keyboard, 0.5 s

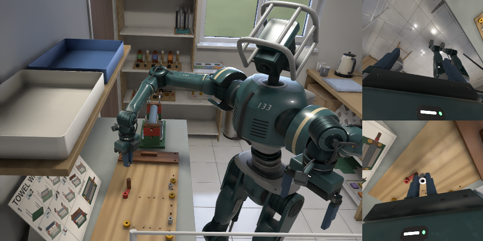R -193 769 1059, -1 100 0, 51 1 86, 16. L 322 517 554, 0 100 0, -53 0 85, 110. Base. Camera 887, 2 47 88, 100 -4 0

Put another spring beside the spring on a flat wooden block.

R> d29 r58 w102 q6 j2 x16
